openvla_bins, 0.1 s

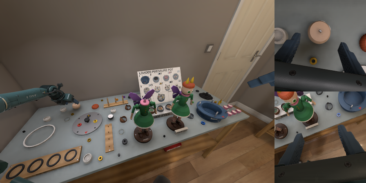R 381 -27 271, -7 36 93, 99 -7 11, 65. L -503 87 704, -1 45 89, 100 -3 3, 73. Base. Camera 1286, 0 -84 -54

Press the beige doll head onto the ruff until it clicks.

128 128 128 128 128 128 151 128 130 131 128 128 128 169 128 128 128
